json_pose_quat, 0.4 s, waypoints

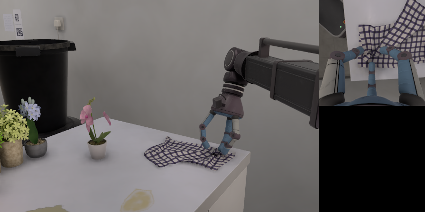R 690 53 1011, -22 31 -93, 95 28 -13, 44, tips 0 -30 146, 26 15 146, -26 15 146. Camera -77 369 1367, 94 -18 -28, -19 -98 0
{"arm": {"position": [0.690, 0.053, 1.011], "rotation": [0.182, -0.597, -0.779, -0.057], "gripper": 0.044, "thumb": [0.000, -0.030, 0.146], "index": [0.026, 0.015, 0.146], "middle": [-0.026, 0.015, 0.146]}}

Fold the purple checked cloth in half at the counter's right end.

{"arm": {"position": [0.690, 0.053, 1.016], "gripper": 0.045, "thumb": [0.000, -0.031, 0.146], "index": [0.026, 0.015, 0.147], "middle": [-0.027, 0.016, 0.146]}}
